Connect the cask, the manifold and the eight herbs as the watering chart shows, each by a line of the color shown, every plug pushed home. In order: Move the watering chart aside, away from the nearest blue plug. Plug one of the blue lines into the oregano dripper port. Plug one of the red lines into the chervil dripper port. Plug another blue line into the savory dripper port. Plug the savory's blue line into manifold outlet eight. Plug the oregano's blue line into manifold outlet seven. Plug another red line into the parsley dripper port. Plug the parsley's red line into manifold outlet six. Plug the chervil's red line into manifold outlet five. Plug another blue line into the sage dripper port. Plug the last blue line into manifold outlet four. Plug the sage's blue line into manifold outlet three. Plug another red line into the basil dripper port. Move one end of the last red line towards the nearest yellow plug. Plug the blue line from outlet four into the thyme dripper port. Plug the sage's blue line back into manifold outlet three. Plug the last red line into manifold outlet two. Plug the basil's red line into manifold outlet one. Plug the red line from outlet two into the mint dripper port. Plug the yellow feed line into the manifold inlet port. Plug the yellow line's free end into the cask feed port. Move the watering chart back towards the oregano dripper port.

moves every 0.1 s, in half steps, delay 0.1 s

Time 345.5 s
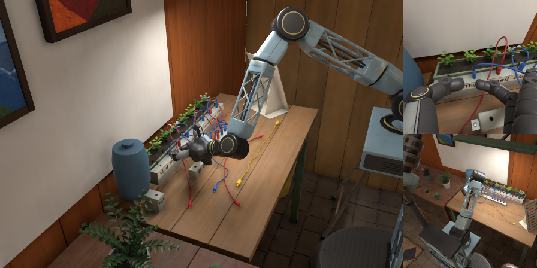C531 R468710562422539549557513581020t500477658i530621661m500521660r470623659e572595577

R525472480464454479500i500503497r500503497
R525472480467452476500
R524470482471456473500i500503497e582450576
R523468484475460472500i500503497
R523472484477466472500i500503497
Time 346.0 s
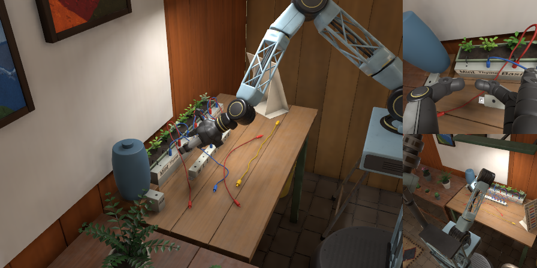C531 R474704555421562505528529591019t500478658i530619662m500520660r470622659e592579598

R526480483481474472500i500503497
R528488483486478471500i500503497
R522492481487484473500
R517500486492492477500i500505496
R511510491495500480500i500506495
